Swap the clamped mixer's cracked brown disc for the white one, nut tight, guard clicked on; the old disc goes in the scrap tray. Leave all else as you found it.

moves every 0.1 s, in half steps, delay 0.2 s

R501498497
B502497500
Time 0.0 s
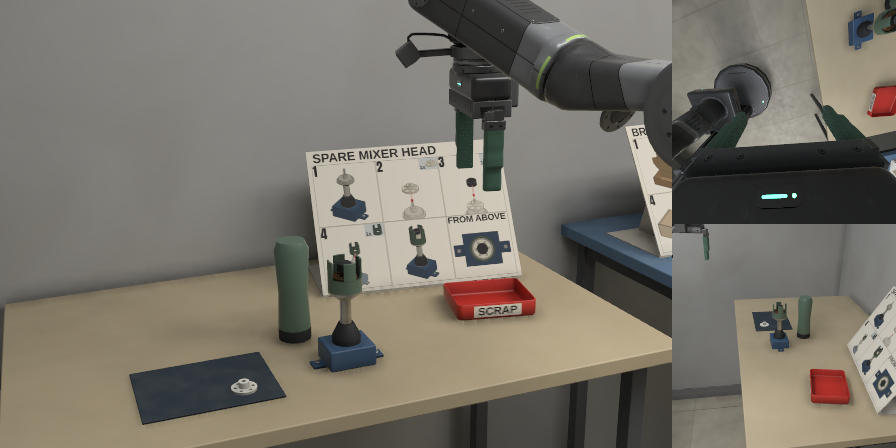C517 R539566510500600500489500599110e577533430

B509488500
B517476500
B525465500
B531457500
B535452500
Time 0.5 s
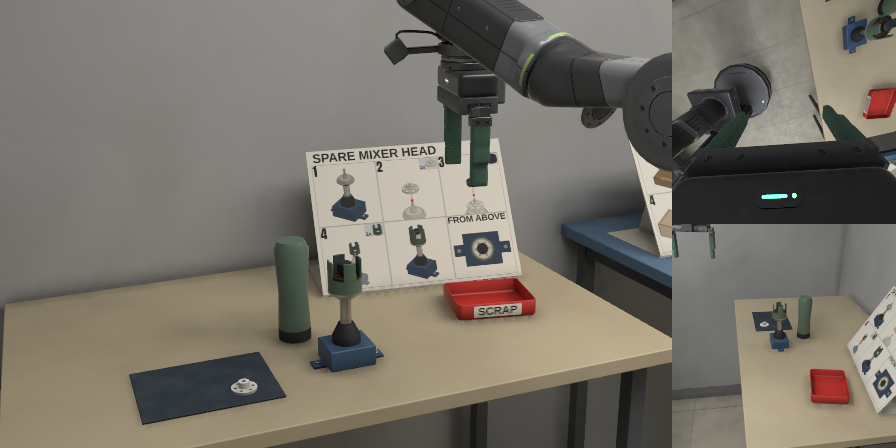C517 R531566521500600500489500599110e570533438

B536451500
R499500498 B535452500
B531456500
B526463500
B519473500
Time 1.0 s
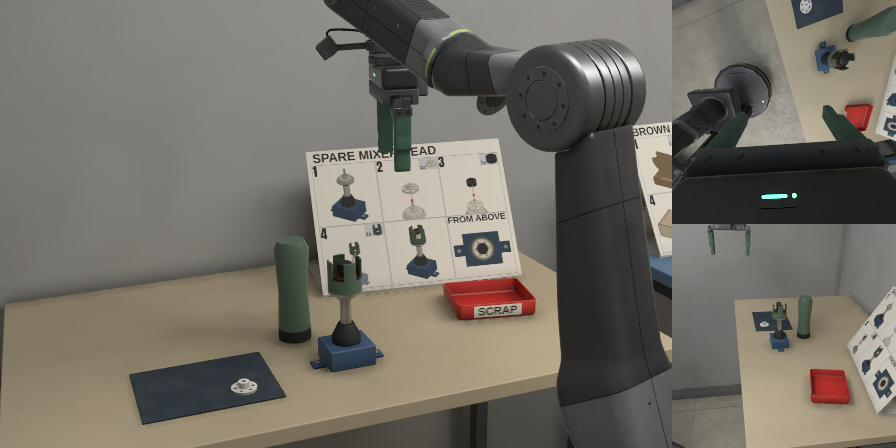C517 R511566543500600500489500599110e550533462

B511485500
hold
hold
hold
hold
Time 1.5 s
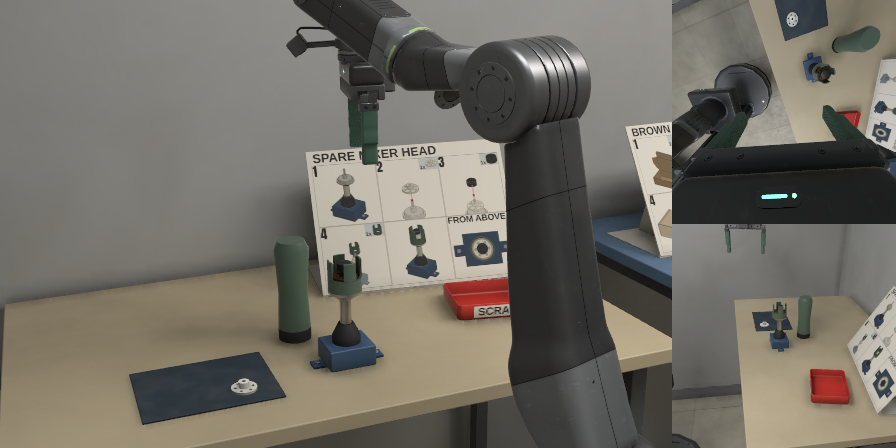C517 R506566549500600500489500599110e544532468

hold
hold
hold
R498508505500514500470
R497520514500530500500
R493538526500544500500
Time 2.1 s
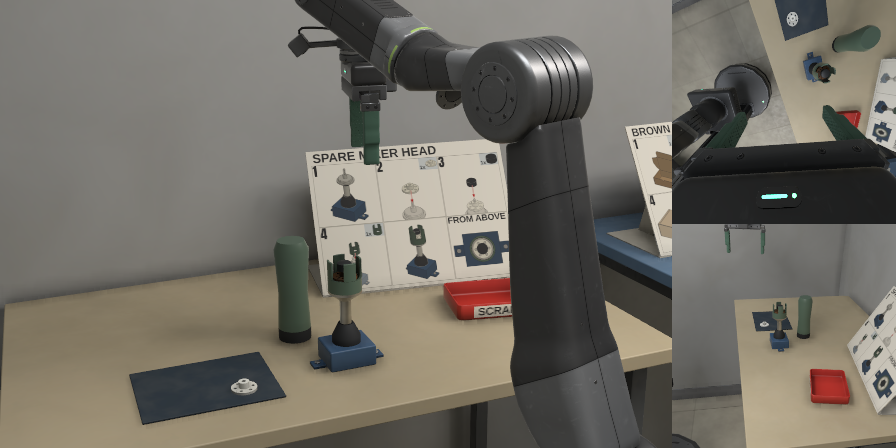C517 R505568550500600500496500600108e544533469

R491550536500554500500
R486564546500558500500
R485572554502558499500
R486578555502558499500
R486578555501558502500
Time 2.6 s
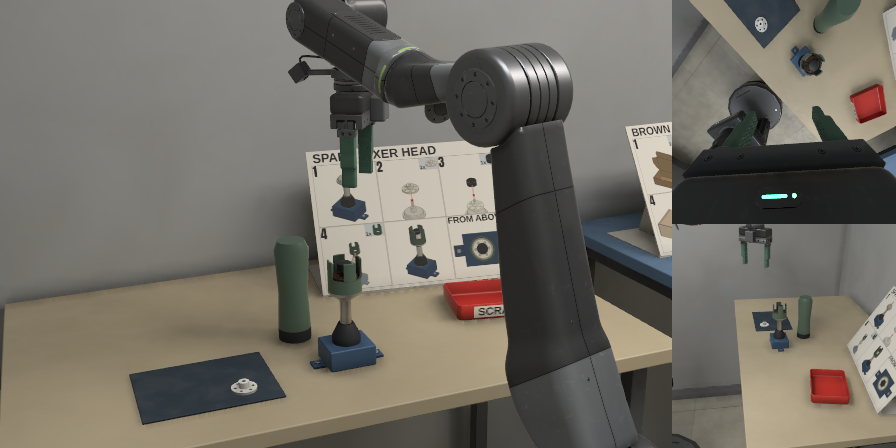C517 R502584563501600500545500589080e539536477

R486576555501558502500
R487570553502558499500
R489558543502558499500
R492546533500558500500
R495532524500550500500
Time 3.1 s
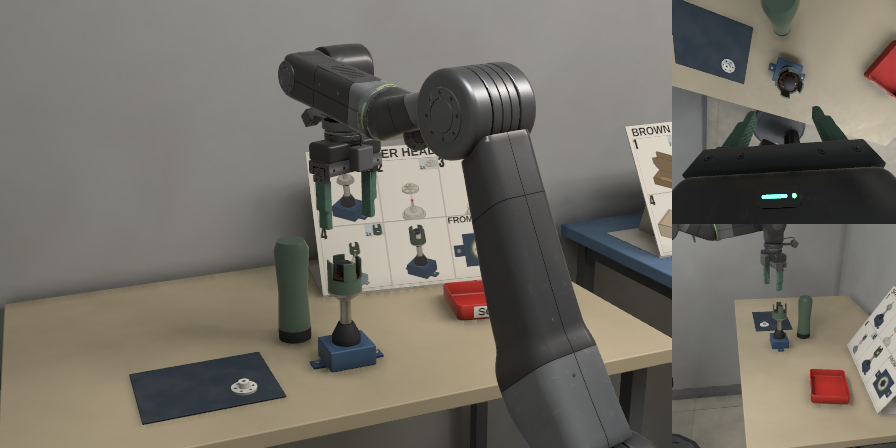C517 R499601575500600500582500558080e533542489

R496522517502538499500
R498510505503520501500
R500502500
hold
hold
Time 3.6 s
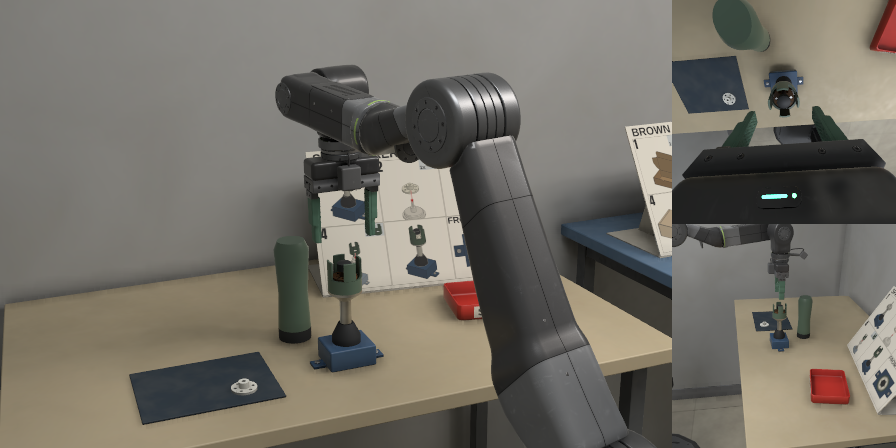C517 R498607580500600500595500532080e532544493

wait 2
R500498496
R500496496
hold
R501498497
hold
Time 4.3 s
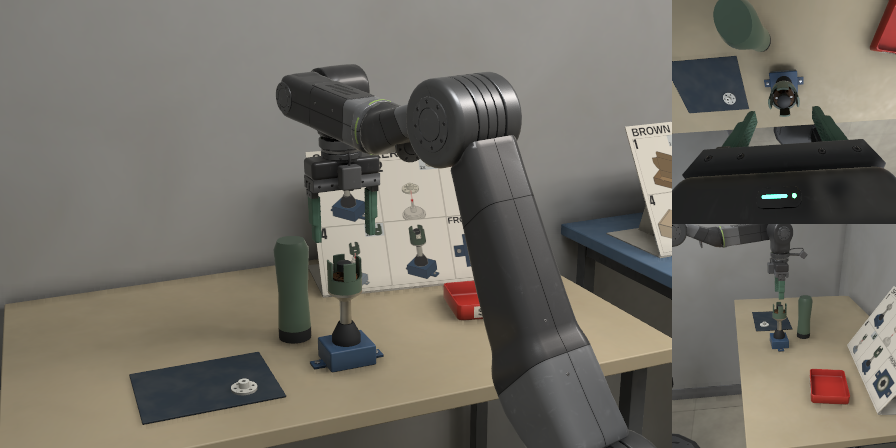C517 R498606579500600500594500533080e532544493

hold
R500516500
R500538500500502500500
R500562500
R500572500
R502564499
R501546497
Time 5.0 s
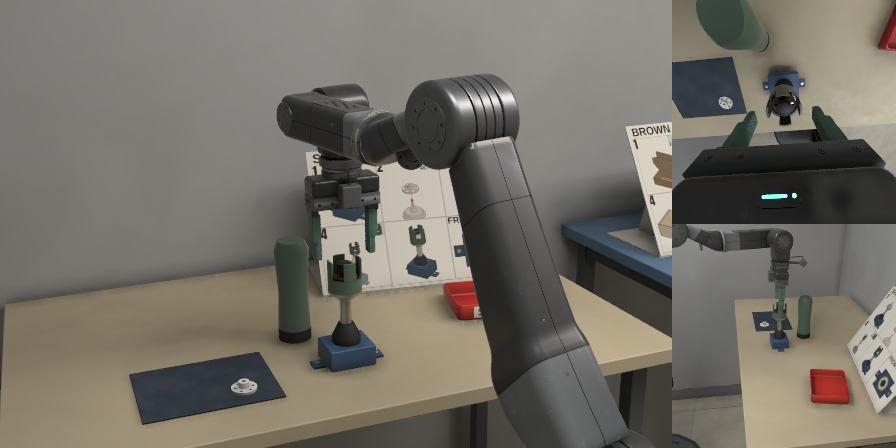C517 R498620580500600500595500532080e531545494

R501530497
R501520497
hold
hold
hold
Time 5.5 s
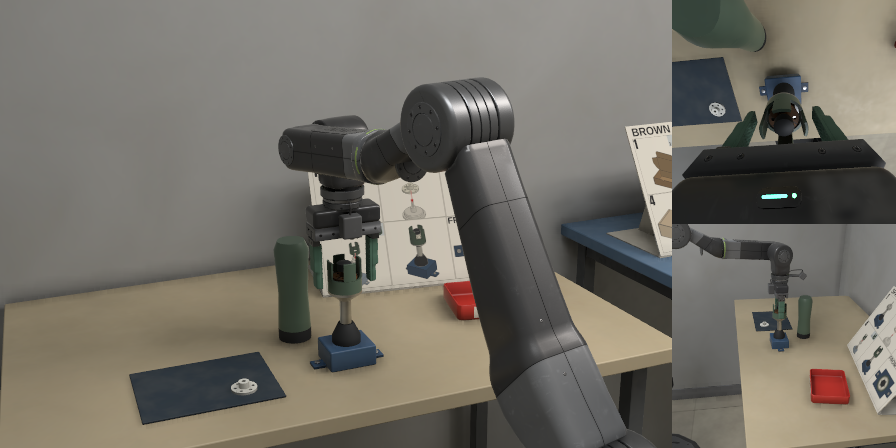C517 R498626580500600500595500532080e530546495

R499498498500500500460
R499500498500500500460
R501500497500500500460
hold
R502498499500500500460
R500498500500500500490
R500498500500500500490
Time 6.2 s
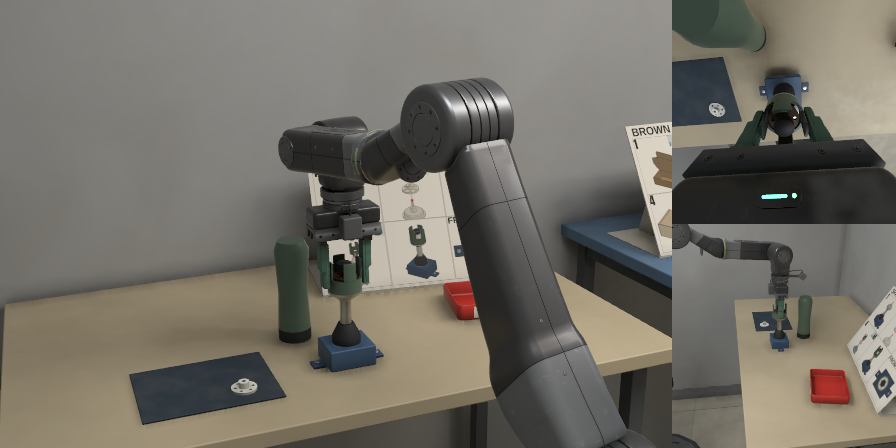C517 R498627580500600500595500532056e530546495

R501498497500500500490
hold
hold
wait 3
R499492498
R499482498
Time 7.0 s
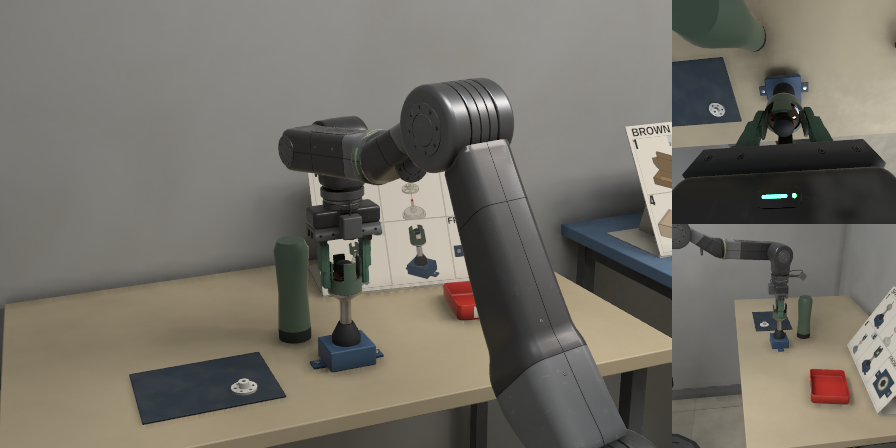C517 R498626580500600500595500532055e530546495

R502470499
R502456499
R501446497
R503440497
R514444498
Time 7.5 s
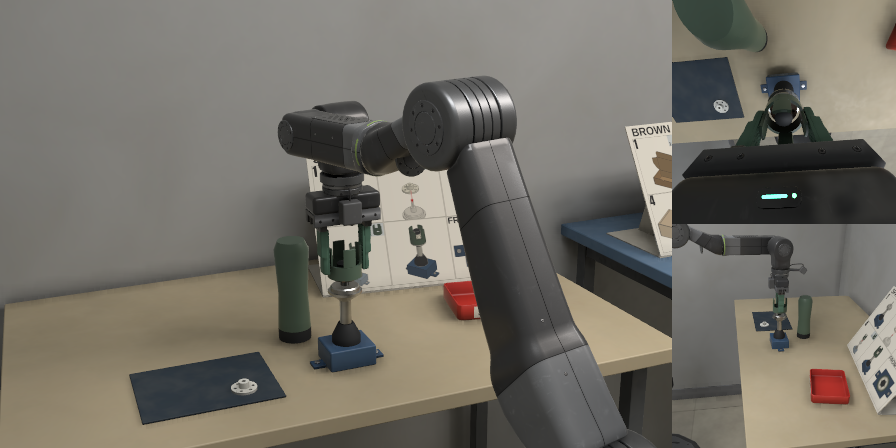C517 R498618580500600500595500532055e531545494

R532456498
R558480498
R581506498
R590536498
R585558498
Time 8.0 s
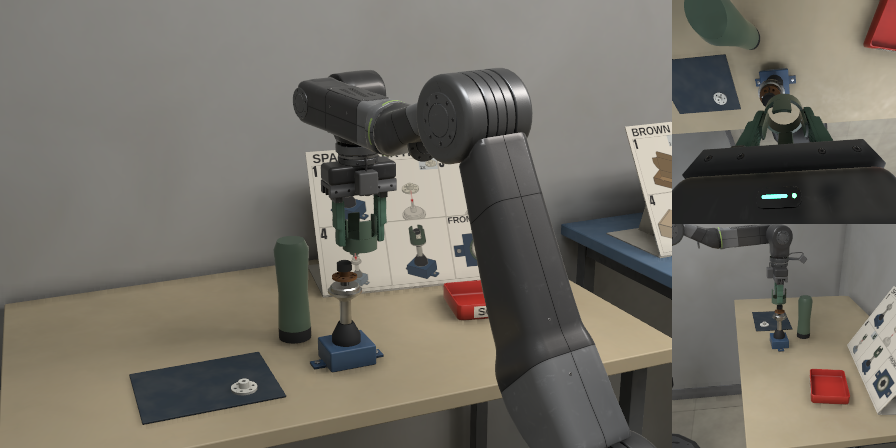C517 R512611580500600500595500532055e537542492

R575576498
R562586499
R549594498
R538598498
R525596497
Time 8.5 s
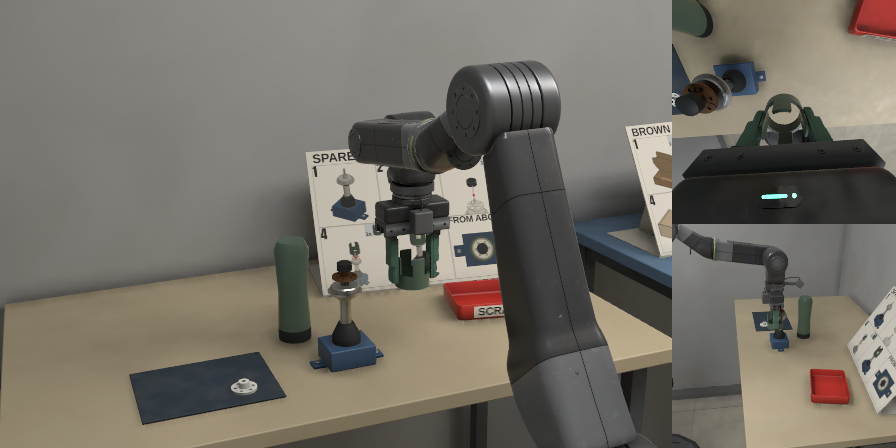C517 R528631580500600500595500532055e543542493

R514586498
R507568497
R504548499
R501528497
R499512498
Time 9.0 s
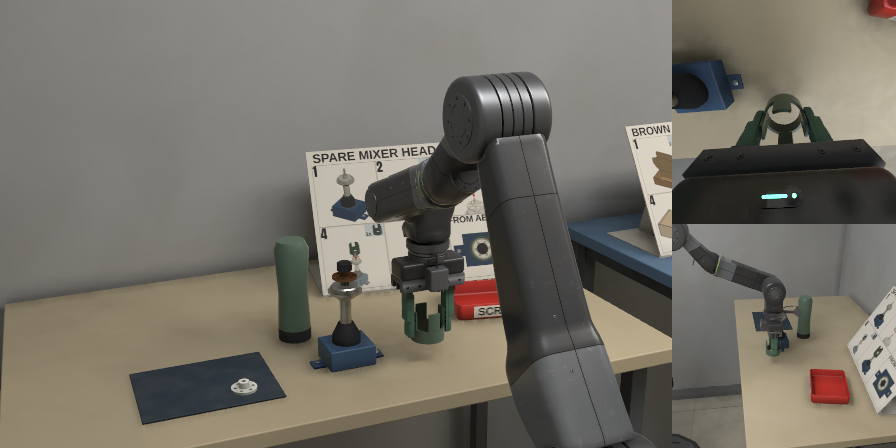C517 R532652579500600500595500532055e542546500

R499504498
R499500498
hold
hold
R499510498
R499520498
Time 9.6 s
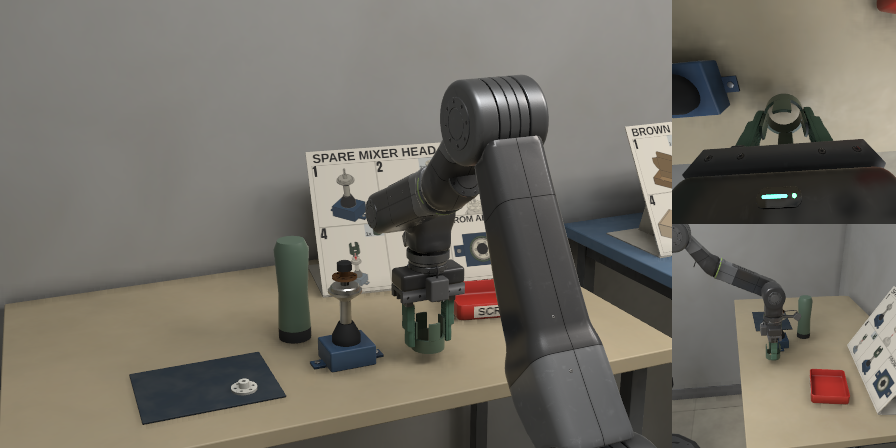C517 R532653579500600500595500532055e542546501

R499520498
R501514497
R501510497
R500508500
hold
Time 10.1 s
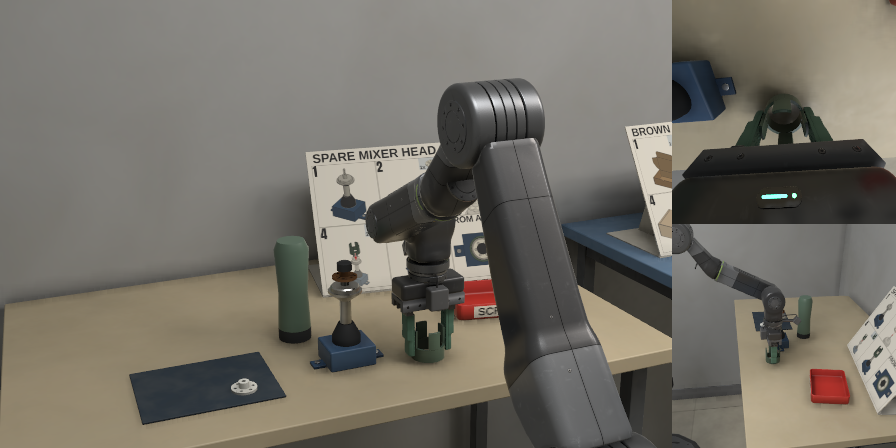C517 R532658579500600500595500532055e541548503

hold
hold
R499498498500500500525
hold
hold
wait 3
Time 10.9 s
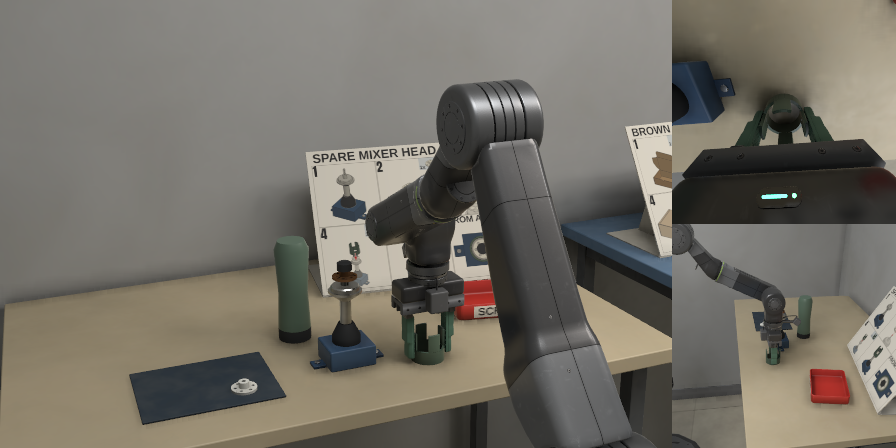C517 R532658579500600500595500532081e541548503

R501492497
R501480497
R499458498
R499434498
R499416498500512500500
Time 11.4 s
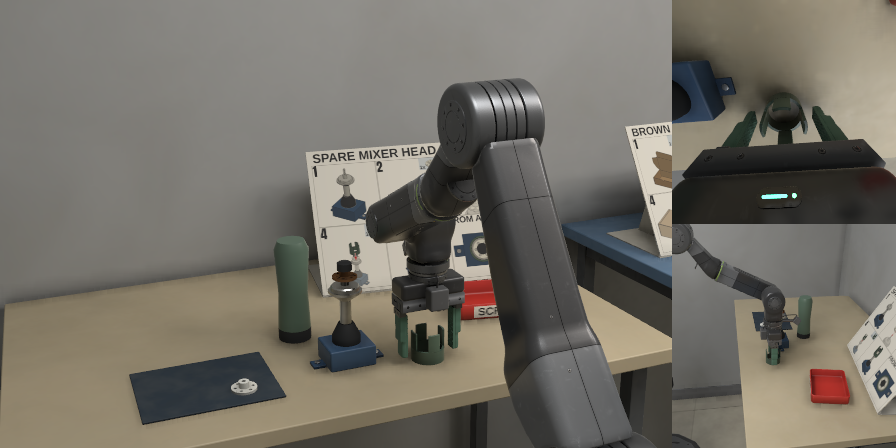C517 R532654579500600500595500532080e542546501

R496406500500534500500
R488402498500556500500
R478402498500574500500
R467406498500586500500
R452414500500590500500
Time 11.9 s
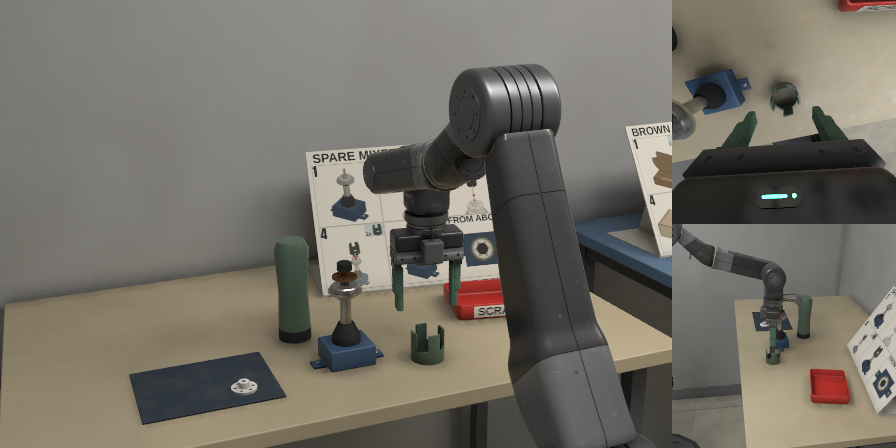C517 R529630579500600500600500495080e544541492

R437424499500590500500
R422440499498590501500
R413460498498590501500
R407482499500590500500
R418504499500590500500
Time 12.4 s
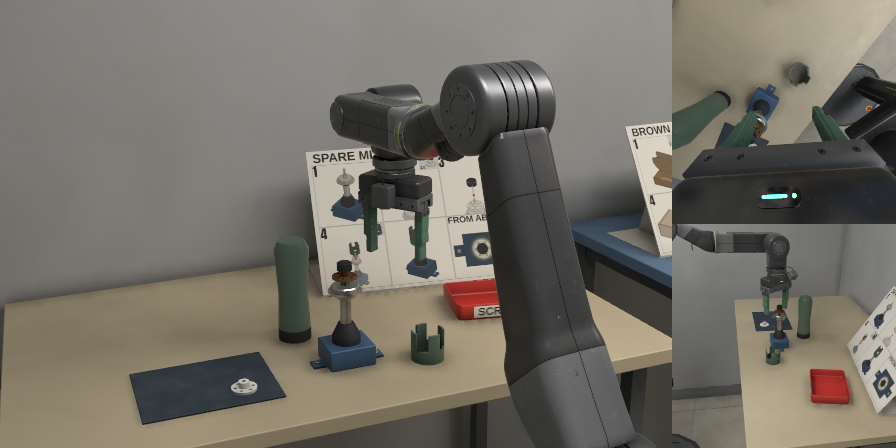C517 R514612580500600500569500428080e538542492

R439520499501590502500
R467528498501590502500
R488530498500590500500
R497528499500580500500
R499520498503566501500
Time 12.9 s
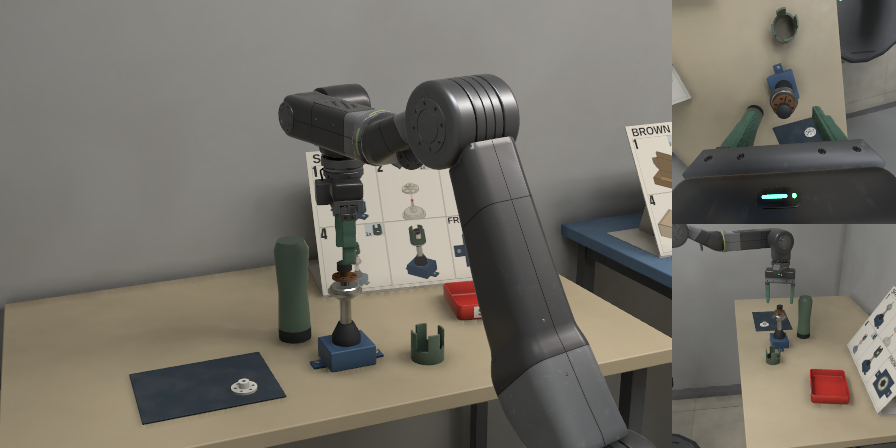C517 R498617580500600499485499401080e531545494

R501510497503546501500
R501502497500522500500
hold
hold
hold
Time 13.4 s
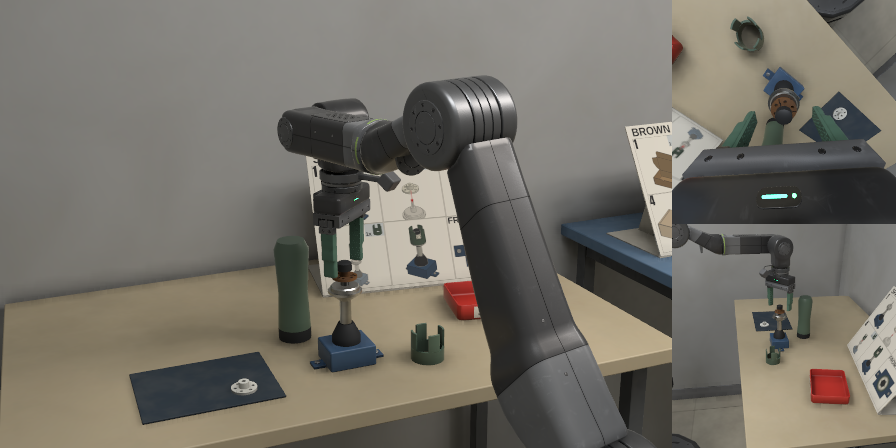C517 R498620580500600499452500412080e531546495

R501498497500500500460
R501500497500500500460
R502500499500500500460
hold
R501498497500500500460
R501498497500498500460
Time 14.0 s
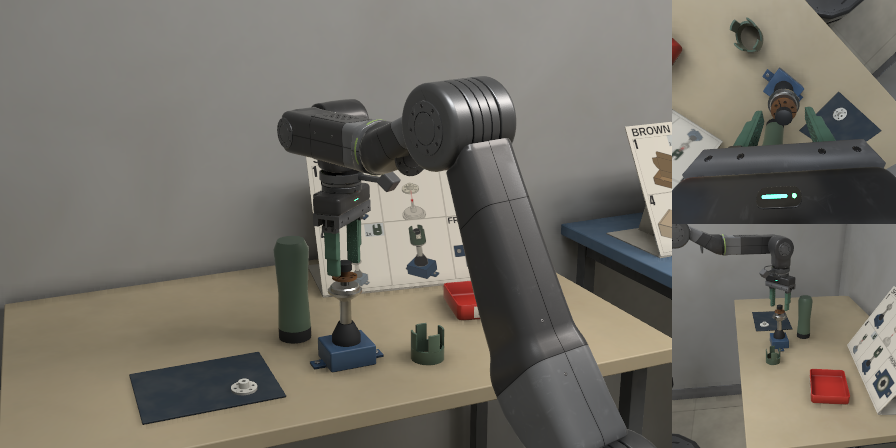C517 R498620580500600499452499412040e531546495

hold
hold
R499498498
hold
R499498498501476502500
R499498498501434502500
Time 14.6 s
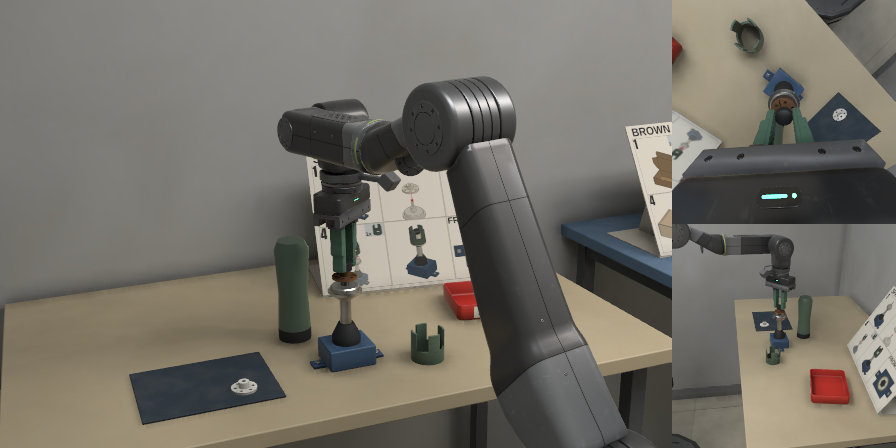C517 R498620580500600499452499412024e531546495

R499498498501402502500
R499498498500392500500
R499498498500392500500
R499498498501392502500
R501498497501390502500
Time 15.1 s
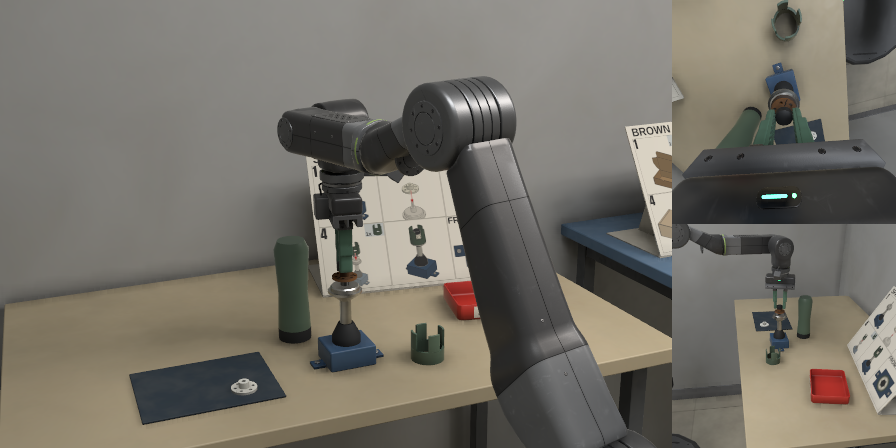C517 R498620580500600499541499409024e531546495

R501498497500390500500
R501498497500392500500
R501498497500392500500
R501498497500390500500
R501498497500390500500
